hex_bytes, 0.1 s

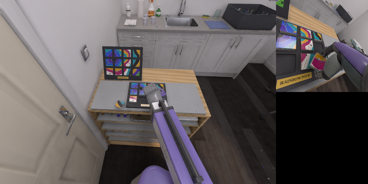R 136 683 518, 1 100 0, 66 0 75, 50, tips 15 14 122, 24 79 123, 7 79 123, -8 29 65, -17 31 57. Base. Camera 751, 0 76 65, 100 0 0

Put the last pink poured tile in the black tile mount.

8E47BA8027F48026709F5800800800800800800800800800800800800800800800800800800
